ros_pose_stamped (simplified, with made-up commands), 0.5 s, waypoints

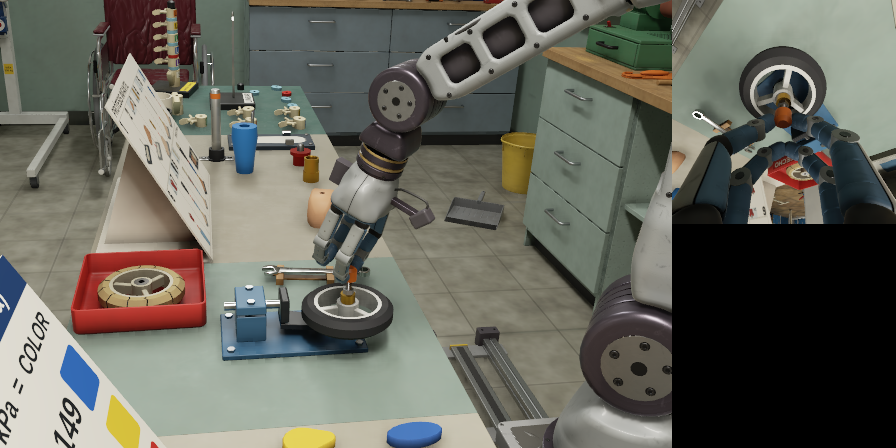R 626 -237 116, 26 -20 -95, 62 78 0, 13, tips 18 -15 146, 18 14 146, -18 6 146, -18 -4 145. Camera 805 630 551, -18 -90 -39, -98 18 4
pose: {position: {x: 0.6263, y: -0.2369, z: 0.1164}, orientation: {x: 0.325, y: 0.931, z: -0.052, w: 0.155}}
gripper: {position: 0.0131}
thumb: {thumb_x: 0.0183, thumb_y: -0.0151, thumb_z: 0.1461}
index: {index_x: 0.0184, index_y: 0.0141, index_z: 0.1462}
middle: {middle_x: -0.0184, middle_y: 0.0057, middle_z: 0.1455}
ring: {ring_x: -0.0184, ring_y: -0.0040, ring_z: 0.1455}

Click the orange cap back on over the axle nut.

pose: {position: {x: 0.6270, y: -0.2375, z: 0.1136}, orientation: {x: 0.325, y: 0.931, z: -0.053, w: 0.156}}
gripper: {position: 0.0000}
thumb: {thumb_x: 0.0183, thumb_y: -0.0140, thumb_z: 0.1461}
index: {index_x: 0.0184, index_y: 0.0131, index_z: 0.1462}
middle: {middle_x: -0.0184, middle_y: 0.0047, middle_z: 0.1455}
ring: {ring_x: -0.0184, ring_y: -0.0030, ring_z: 0.1455}
